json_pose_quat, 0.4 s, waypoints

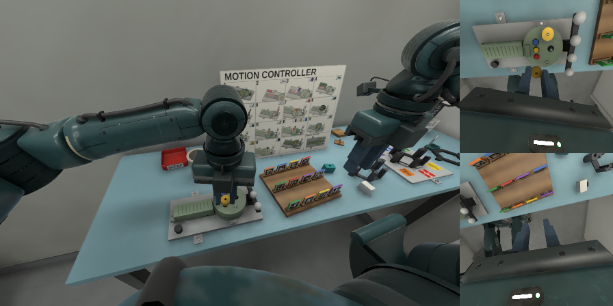R 251 -369 174, -1 0 -100, -10 -99 1, 28. L 310 -85 104, 0 0 -100, -39 -92 0, 20. Base. Head -19 40. Camera 110 -28 412, 72 -25 -64, -32 -95 0
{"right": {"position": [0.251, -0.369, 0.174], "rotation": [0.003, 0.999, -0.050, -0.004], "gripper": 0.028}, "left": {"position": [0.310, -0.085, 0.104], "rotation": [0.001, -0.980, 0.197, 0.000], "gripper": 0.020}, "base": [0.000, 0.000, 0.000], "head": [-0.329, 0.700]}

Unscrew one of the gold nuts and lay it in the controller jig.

{"left": {"position": [0.310, -0.065, 0.101], "rotation": [-0.001, -0.797, 0.603, 0.003], "gripper": 0.000}}
